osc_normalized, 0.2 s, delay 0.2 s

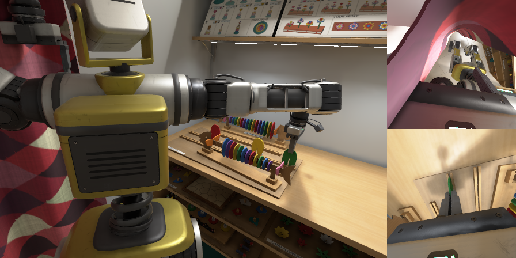R 253 -666 100, 0 0 -100, -63 78 0, 3. L 186 213 433, 0 0 -100, 0 -100 0, 110. Base. Camera -441 -54 520, 90 -21 -38, -21 -98 3

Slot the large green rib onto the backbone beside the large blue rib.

[0.012, 0.037, 0.177, -0.001, 0.001, 0.042, 1.00, 0.000, 0.000, 0.000, 0.000, 0.000, 0.000, -1.00, 0.000, 0.000, 0.000]
